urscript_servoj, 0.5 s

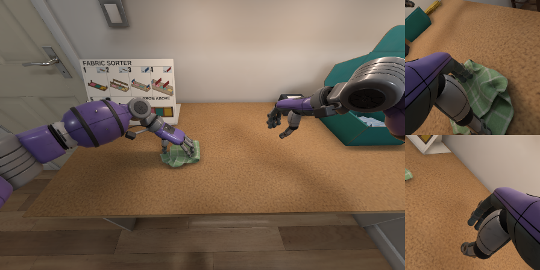R joints 103 73 -68 122 70 -64 30, 502 -241 163, 1 1 -100, 94 35 1, 32, tips 15 23 124, 21 70 125, 4 70 125, -13 71 121. L joints 98 41 -80 82 109 -64 -67, 520 104 15, 0 -2 -100, 13 99 -2, 94, tips 15 7 124, 21 -102 125, 4 -103 125, -13 -102 122. Torso joints 363. Base. Head 0 46. Camera 186 0 464, 70 0 -72, 0 -100 0
servoj([1.8040, 1.2742, -1.1798, 2.1211, 1.2270, -1.1139, 0.5292]) # right
rq_move(170) # right
set_thumb([0.015, 0.023, 0.124]) # right
set_index([0.021, 0.070, 0.125]) # right
set_middle([0.004, 0.070, 0.125]) # right
set_ring([-0.013, 0.071, 0.121]) # right
servoj([1.7187, 0.7132, -1.3983, 1.4325, 1.9037, -1.1131, -1.1746]) # left
rq_move(4) # left
set_thumb([0.015, 0.007, 0.124]) # left
set_index([0.021, -0.102, 0.125]) # left
set_middle([0.004, -0.103, 0.125]) # left
set_ring([-0.013, -0.102, 0.122]) # left
set_torso([0.363])
set_base([0.000, 0.000, 0.0000])
set_head([0.0003, 0.8015])

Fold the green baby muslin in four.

servoj([1.7168, 0.7159, -1.3957, 1.4282, 1.9053, -1.1166, -1.1803]) # left
rq_move(1) # left
set_thumb([0.015, 0.011, 0.123]) # left
set_index([0.021, -0.104, 0.124]) # left
set_middle([0.004, -0.106, 0.125]) # left
set_ring([-0.012, -0.104, 0.122]) # left
set_base([0.000, 0.000, 0.0001])
set_head([0.0003, 0.8041])
